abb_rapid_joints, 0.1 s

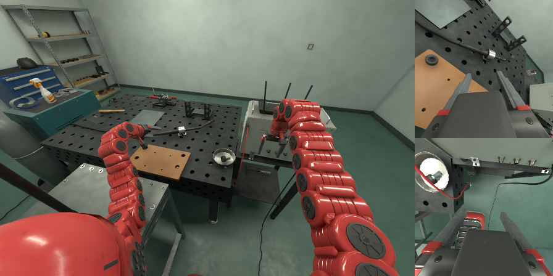R joints 19 34 -13 3 5 -37 9, 717 -158 214, 0 0 -100, 0 -100 0, 80. L joints 50 19 -7 19 27 -31 16, 725 500 214, 78 -5 -62, 43 -67 60, 60. Torso joints 716. Camera 167 23 742, 73 19 -65, 25 -97 0
T_ROB_R: MoveAbsJ [18.8,33.6,-13.0,3.0,5.2,-37.2,8.8], vmax, fine, tool0;
T_ROB_R: g_MoveTo 80.0;
T_ROB_L: MoveAbsJ [50.4,18.7,-6.8,19.0,26.6,-30.8,15.6], vmax, fine, tool0;
T_ROB_L: g_MoveTo 60.1;
Set_torso [716.2];

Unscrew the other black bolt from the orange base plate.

T_ROB_R: MoveAbsJ [18.7,33.6,-13.0,3.0,5.3,-37.2,8.8], vmax, fine, tool0;
T_ROB_L: MoveAbsJ [49.0,19.6,-2.3,16.7,27.6,-27.4,-10.4], vmax, fine, tool0;
